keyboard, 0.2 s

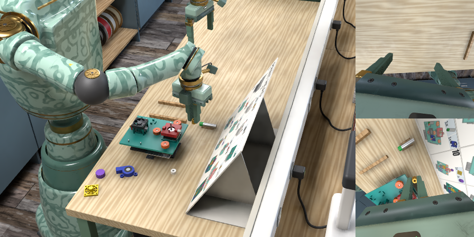R -12 956 1233, 1 100 -1, 82 -1 -57, 12. L 26 904 1659, 1 100 0, -60 0 -80, 110. Base. Camera 1055, -4 61 79, 100 6 0

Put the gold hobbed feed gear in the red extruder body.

R> a31 r23 s14 q8 x3
